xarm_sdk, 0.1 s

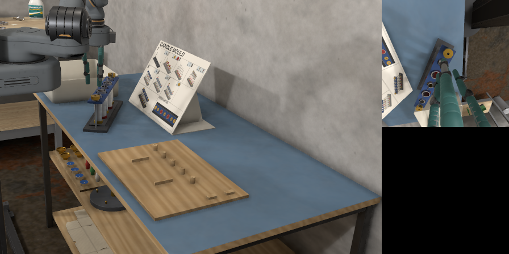R 361 222 183, -1 1 -100, -80 -59 1, 41. Base. Camera -222 -1429 693, 48 80 -37, 86 -50 5
arm.set_servo_cartesian([360.5, 221.7, 183.0, 179.7, 0.7, -53.5])
arm.set_gripper_position(272)
base.move(0.0, 0.0, 0.0)

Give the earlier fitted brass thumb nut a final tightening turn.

arm.set_servo_cartesian([362.5, 226.4, 184.0, 179.7, 0.7, -44.0])
